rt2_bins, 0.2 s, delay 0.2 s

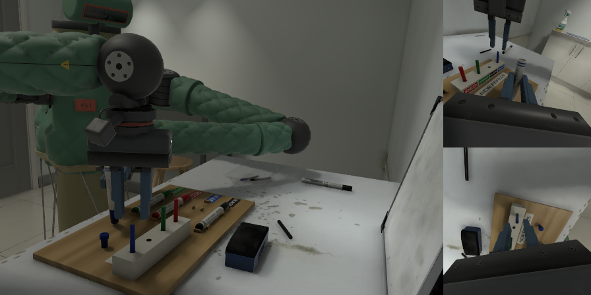R 881 -61 113, 0 0 -100, -42 -91 0, 26. L 723 -63 108, 87 -43 -24, -44 -90 0, 15. Base. Camera 1359 -172 320, -86 46 -22, 46 89 5

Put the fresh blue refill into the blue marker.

0 128 129 123 128 128 130 217 128 128 128 128 128 128 254 128 128 128
